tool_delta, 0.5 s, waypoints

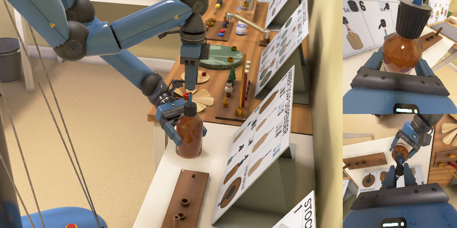R 62 597 1188, 0 100 0, 20 0 98, 23. L 65 769 1185, 53 34 -78, -83 0 -56, 80. Base. Camera 831, 1 51 86, 100 -1 0

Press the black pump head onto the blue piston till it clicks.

R501501518500500500477 L500500500500500500490 B500500500
